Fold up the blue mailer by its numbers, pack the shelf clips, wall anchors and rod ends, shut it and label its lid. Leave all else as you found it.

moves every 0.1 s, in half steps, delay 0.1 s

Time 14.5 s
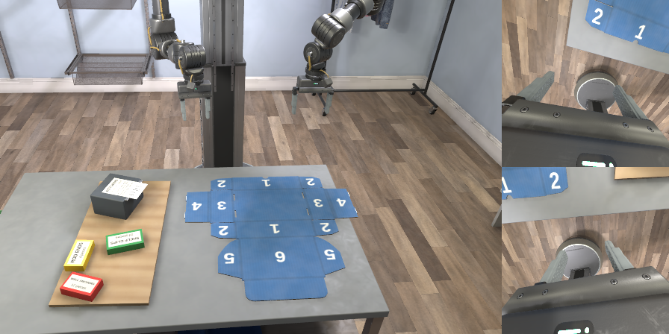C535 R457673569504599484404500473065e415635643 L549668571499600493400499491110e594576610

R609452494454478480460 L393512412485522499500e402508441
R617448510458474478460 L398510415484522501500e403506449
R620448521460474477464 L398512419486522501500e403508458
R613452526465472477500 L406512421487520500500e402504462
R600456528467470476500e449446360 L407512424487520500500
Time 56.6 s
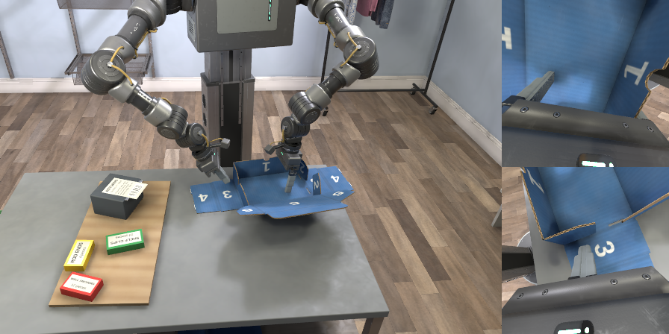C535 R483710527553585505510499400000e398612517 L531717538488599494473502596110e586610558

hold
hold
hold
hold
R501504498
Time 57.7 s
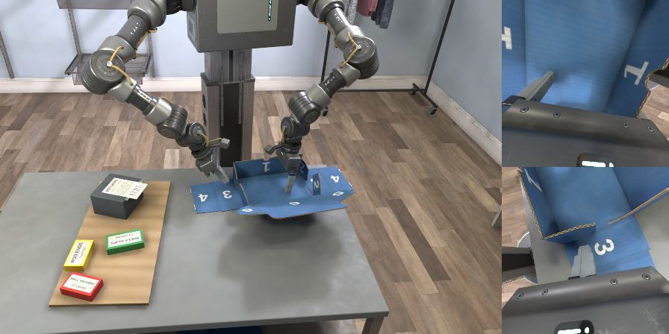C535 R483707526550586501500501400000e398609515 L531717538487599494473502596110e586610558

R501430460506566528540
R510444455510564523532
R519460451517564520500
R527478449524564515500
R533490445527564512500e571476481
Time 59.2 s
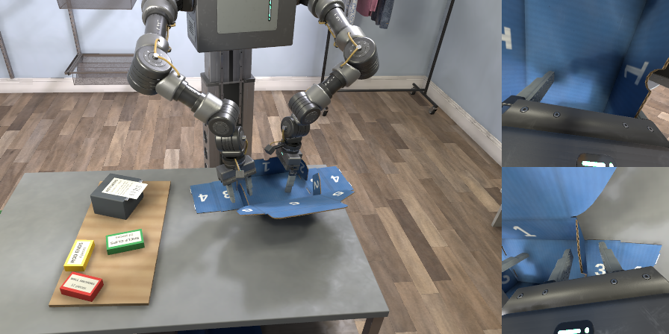C535 R497711503517598498412515455050e434609509 L531717538487599494473502596110e586610558

hold
hold
hold
R502502496500500500460
R502502496500500500460
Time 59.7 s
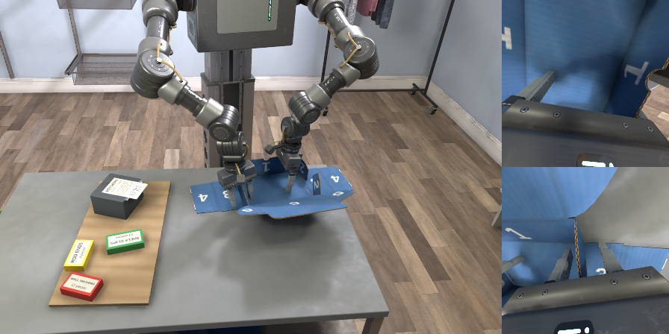C535 R497712503518598498412515455050e434609509 L531717538487599494473502596110e586610558

R501502498500500500460
R501502498500500500462
hold
hold
hold
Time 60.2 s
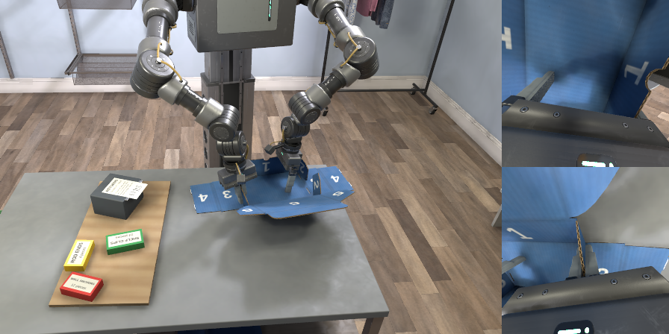C535 R497712503519598498412516456003e434609510 L531717538487599494473502596110e586610558

hold
R498504499
R497504505496498503500
R498506508488498501500
R497508510479498498500e488504501
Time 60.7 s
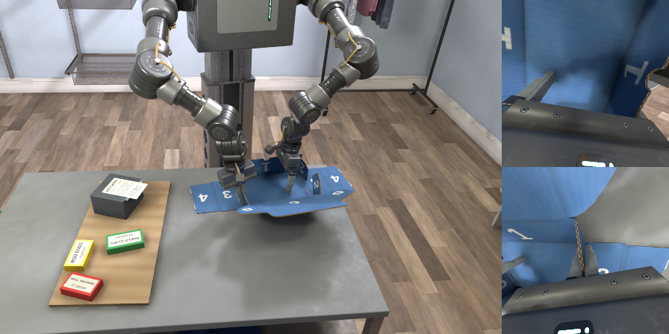C535 R497712503520598493411515456002e432610510 L531717538487599494473502596110e586610558

R496510512472496494500
R498510512469496495500
R499512511467496494500
R499512511467498494500
R500514509467498494500e492526511
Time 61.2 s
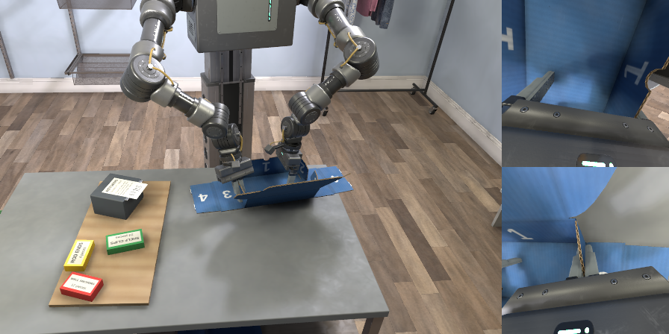C535 R497712505528590465412509453002e426615512 L531717538487599494473502596110e586610558

R500514509467498494500e502522510
R501514507469496495500e503524511
R501514507471496496500e506530514
R500516504479498498500e508530515
R501520503e504526514
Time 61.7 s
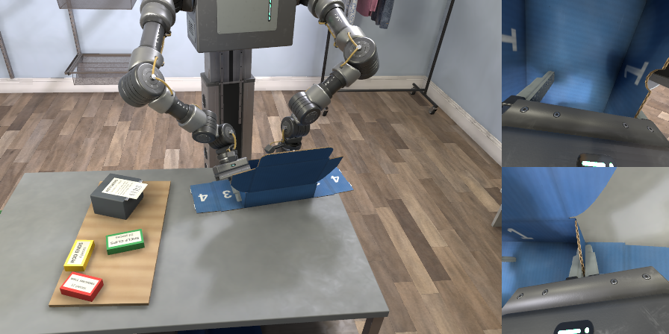C535 R496714506534574442413502451002e426620514 L531717538487599494473502596110e586610558

R501520503e499522511
Re498516508
hold
hold
hold
L500502504
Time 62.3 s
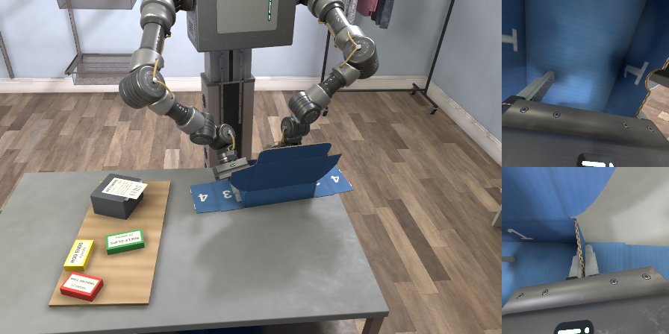C535 R496714506534573441413502452002e425622515 L531717538487599494473502596110e586610558

L500480509
R501520503502498505500 L496438525e523452492
L497396535e529428488
L513382536500496500500e544414494
L539398525499488502500
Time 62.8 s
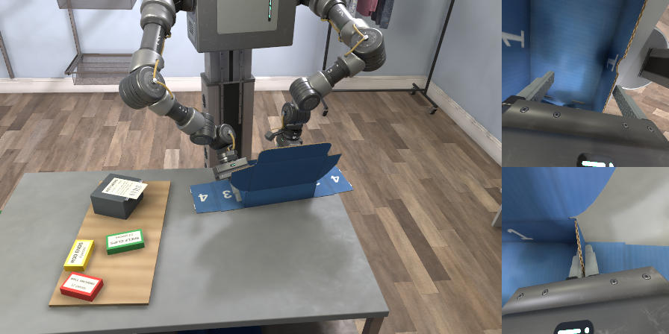C535 R496714506534573441412502452002e425622515 L531700544487599495472501596110e592599556

L568440513494468503500
L589480506490448506500
L607504507485434508500
L614510506485430508500e605512585
L612512507485430508500e592512587
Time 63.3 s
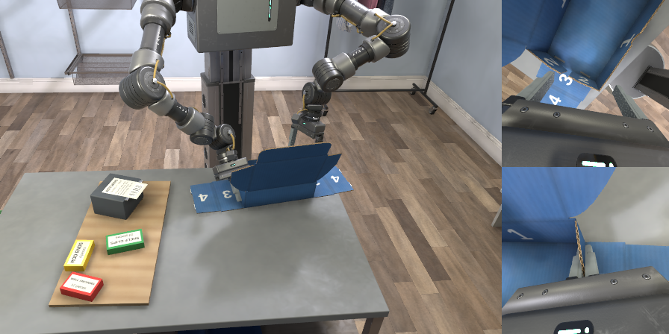C535 R496714506534573441412502452002e425622515 L553694547488597480435507576110e615596571

L603512502486432506500
L599518500498432504500
L598524498512434504500
L593530495520434504500
L587534494525434504500e507498508
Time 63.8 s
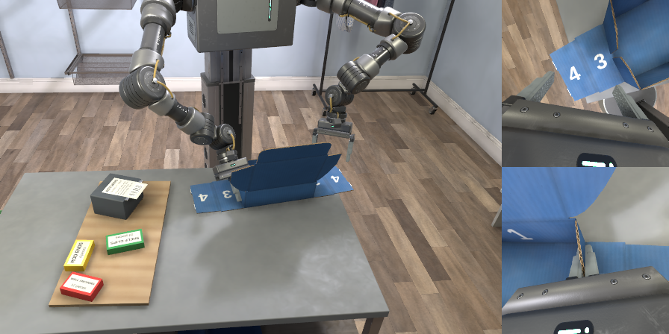C535 R496714506534573441412502452002e425622515 L577698548498597477404504528110e628597585

L572532493527434505500e496502495
L557532494527438505500e491506491
L548552498525454504500e483526489
L546572499521472502500e479538489
L530558500512488502500
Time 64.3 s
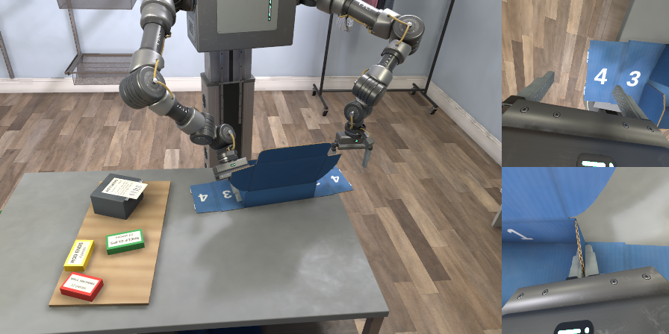C535 R496714506534573441412502452002e425622515 L592709547500600498401500484110e625601583

L513528498
hold
hold
hold
L502502496501500498460
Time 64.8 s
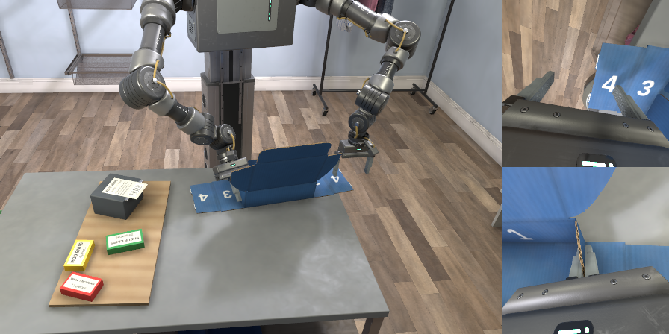C535 R496714506534573441412502452002e425622515 L593713547500600499402500482110e624603583

L502502496501500498460
L501500498500500500460
L501500498500500500460
L501502498502500501460
L499502497502500501460
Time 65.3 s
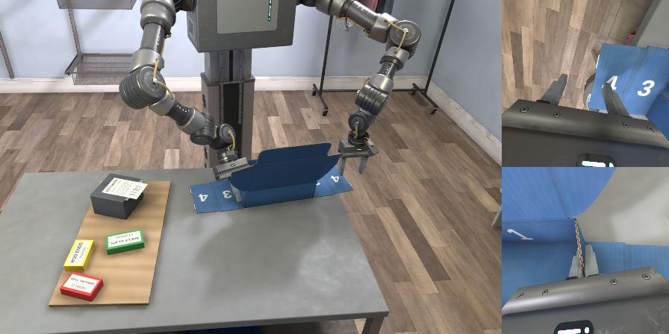C535 R496714506534573441412502452002e425622515 L593712547500600500402500482051e624603583

L499502497500500500460
L499502497500500500463
hold
hold
hold
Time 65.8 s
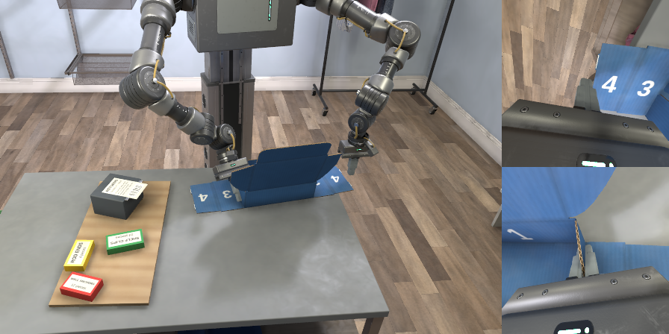C535 R496714506534573441412502452002e425622515 L593713547500600500402500482000e624604582

hold
L501510498498500508500
L501526498495502522500
L503538499488498532500
L500542500480492534500
L493532496478488529500
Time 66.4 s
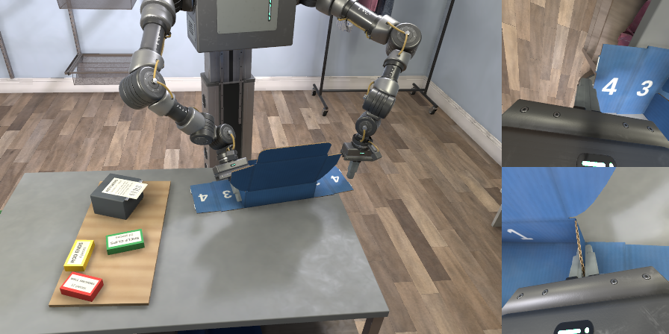C535 R496714506534573441412502452002e425622515 L593718547483598492404482481000e629608591

L482518495483484520500
L475500491487486511500
L479490493490490506500
L486482493489494503500
L486478493487496507500e515490519
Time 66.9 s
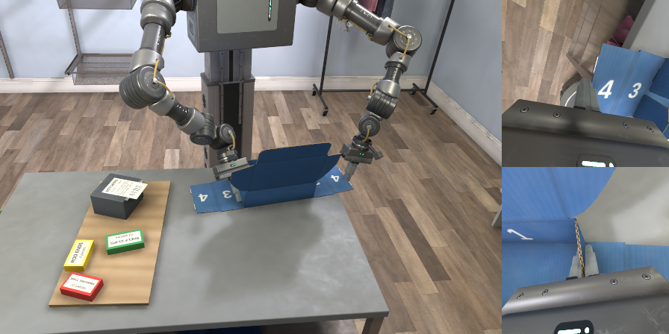C535 R496714506534573441412501452002e425622515 L590719547475595479408470474000e632611600

L484474492490498511500
L480468491493500514500
L474462489493500517500
L468460488494502520500
L460464486499504524500
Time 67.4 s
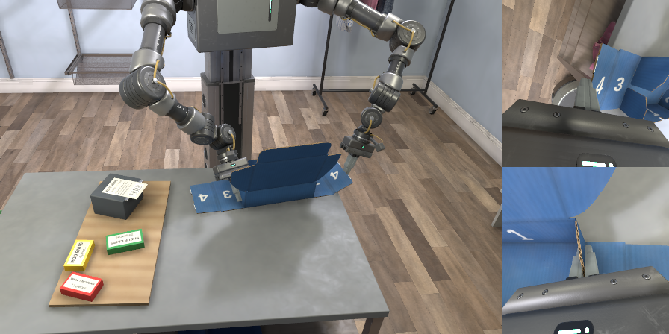C535 R496714506533573441412501452002e425622515 L587710546466590472412459476000e636608605

L457472484506508528500
L458484485514512525500
L462494487518514517500
L464510488518512509500
L470528489
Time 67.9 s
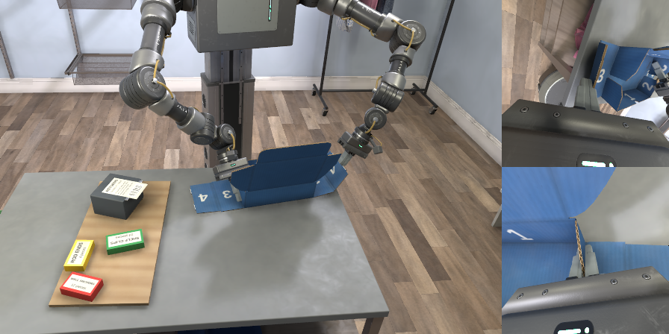C535 R496714506533573441412501452002e425622515 L578707544450585484418448478000e633608598

L474542489
L485548494
L488530496501500498500
L487498495503500495500e494492486
L481468492500502487500e501470480
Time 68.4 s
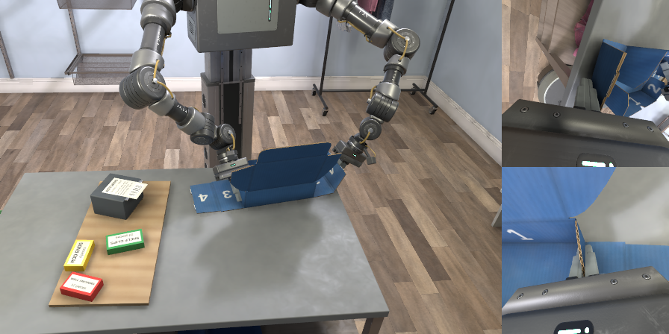C535 R496714506534573441412501452002e425622515 L574713542450586487417448477000e629612594

L476450490497502480500
L468446488493506474500
L461448484491510470500
L459444483487514468500
L465438484482516470500
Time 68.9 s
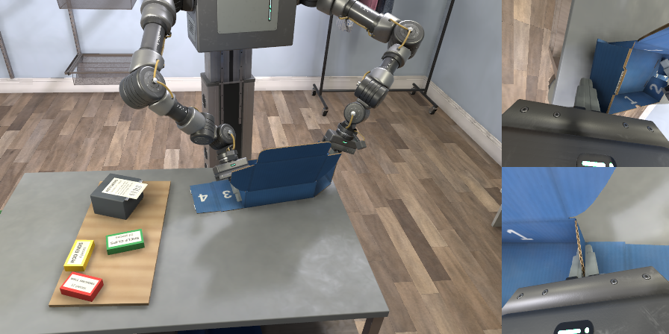C535 R496714506534573441412501452002e425622515 L567700540469594483407467485000e628603587

L470436484479518475500e486460466
L467446485479518480500e483462464
L461462484481516485500
L453474482480514487500
L461486484484510492500
